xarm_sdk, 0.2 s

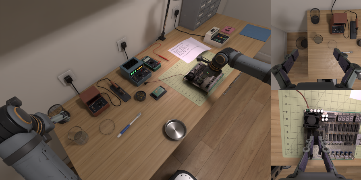R 461 -546 56, 26 -4 -97, 4 -100 6, 13. L 634 217 305, 42 0 -91, 0 -100 0, 106. Camera 292 88 730, 48 -35 -80, -68 -73 -9
right.set_servo_cartesian([461.3, -545.9, 56.4, 176.7, -14.8, 3.1])
right.set_gripper_position(104)
left.set_servo_cartesian([633.5, 217.4, 305.0, 179.8, -24.9, 0.1])
left.set_gripper_position(850)

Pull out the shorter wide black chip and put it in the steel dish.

right.set_servo_cartesian([461.8, -547.6, 49.4, 179.3, -15.0, 2.1])
right.set_gripper_position(60)
left.set_servo_cartesian([634.4, 216.8, 304.5, 179.9, -24.9, 0.1])
